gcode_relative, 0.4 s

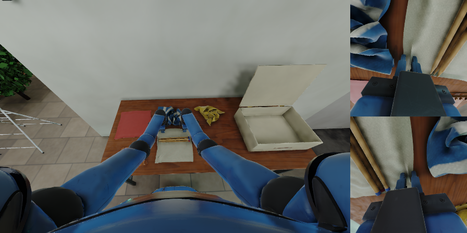R 600 -103 13, 0 0 -100, 100 0 0, 17. L 600 79 13, 1 0 -100, -100 0 -1, 17. Base. Camera 103 -3 874, 60 -2 -80, -4 -100 0

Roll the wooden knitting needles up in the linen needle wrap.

T1 G91 G1 X-3.8 Y0.4 Z0.0 A0.1 B0.0 C0.0 S9.4
T2 G91 G1 X-4.8 Y-0.1 Z0.0 A0.0 B-0.1 C0.0 S9.6
